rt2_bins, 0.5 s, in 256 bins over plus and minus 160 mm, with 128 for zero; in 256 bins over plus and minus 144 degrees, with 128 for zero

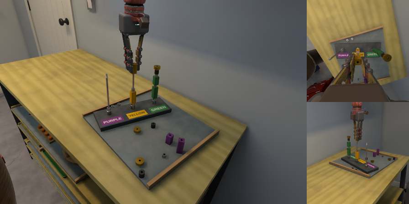R 640 -163 229, 0 -1 -100, 87 -49 0, 19. Base. Camera 107 -547 496, 74 40 -54, 51 -85 8

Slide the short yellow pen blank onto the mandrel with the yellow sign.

0 128 128 123 128 128 128 229 128 128 128
